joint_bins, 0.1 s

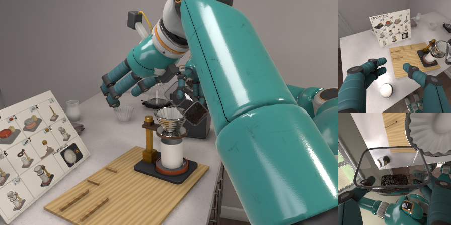R joints 83 51 -25 98 -67 92 -7, 429 -53 301, -5 69 -72, -22 -72 -66, 80, tips 0 -51 145, 12 47 146, -12 46 147. L joints 115 101 -54 114 -72 81 -61, 421 283 424, 70 -25 -67, -35 -94 -2, 35, tips 0 27 145, 12 -26 147, -12 -26 146. Torso joints 477. Base. Camera 133 716 579, 40 -85 -35, -91 -42 -1

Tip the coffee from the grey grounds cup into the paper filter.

124 125 131 115 139 129 127 132 128 128 128 128 128 128 128 128 128 128 128 128 128 128 128 128 72 128 128 128 128 128 128 128 128 128 128 128 128 128
